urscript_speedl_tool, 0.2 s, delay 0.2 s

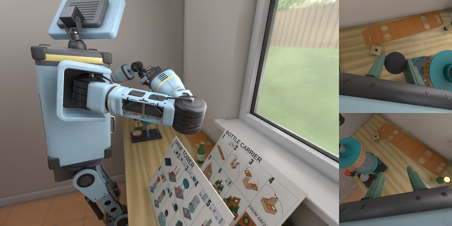R -17 315 892, 21 77 61, 94 1 -34, 54. L -113 352 1239, 57 81 -12, -21 1 -98, 47. Base. Camera 641, -1 40 92, 100 1 0

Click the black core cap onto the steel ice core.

speedl(in_tool([0.000, 0.000, 0.000, 0.00, 0.00, 0.00]), a=5) # right
rq_move(131) # right
speedl(in_tool([0.014, 0.220, -0.069, -0.33, 0.01, 0.46]), a=5) # left
rq_move(169) # left
set_base([0.000, 0.000, 0.00])
